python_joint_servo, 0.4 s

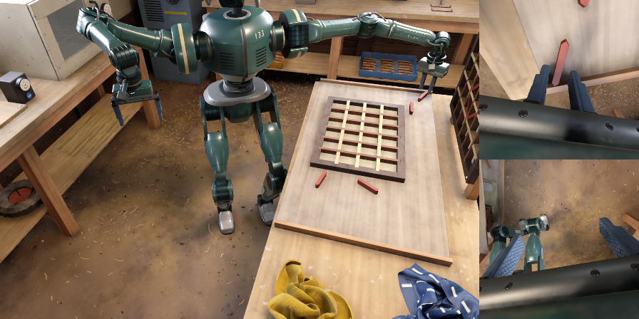R joints -8 118 17 110 -61 87 -155, 370 -387 1071, 0 0 -100, 0 -100 0, 110. L joints 105 101 -115 44 -85 81 -113, 160 795 865, 1 -1 -100, -83 -55 0, 28. Torso joints 362. Base. Camera 1356 -236 1715, -74 12 -67, 20 98 -5
right.servo_j([-0.145, 2.066, 0.292, 1.913, -1.069, 1.519, -2.702])
right.gripper.move(0.110)
left.servo_j([1.839, 1.765, -2.002, 0.771, -1.477, 1.418, -1.974])
left.gripper.move(0.028)
torso.move(0.362)
base.move(0.000, 0.000, 0.000)

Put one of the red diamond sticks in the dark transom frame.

left.servo_j([1.838, 1.757, -2.052, 0.764, -1.440, 1.383, -1.982])
